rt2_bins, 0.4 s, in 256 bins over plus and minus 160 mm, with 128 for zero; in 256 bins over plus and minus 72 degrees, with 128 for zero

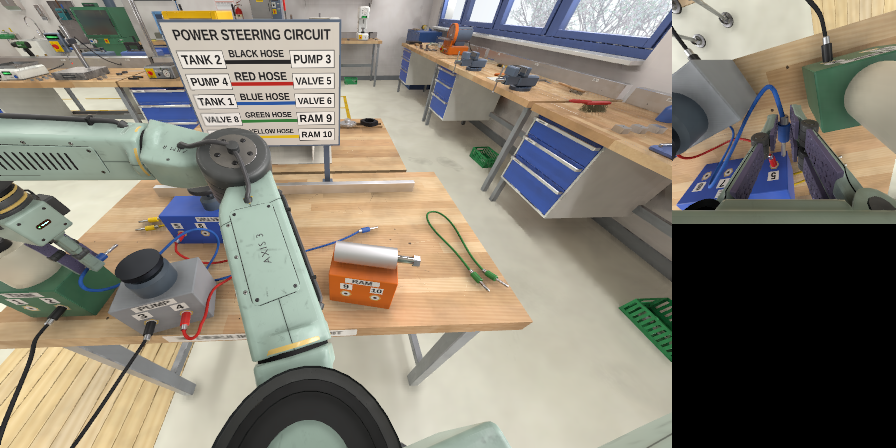R 629 377 137, 6 -4 -100, 48 88 -1, 14. Base. Head -16 44. Camera 235 -23 500, 69 -20 -69, -28 -96 0

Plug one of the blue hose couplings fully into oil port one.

0 84 152 131 124 130 134 255 128 128 128 128 128
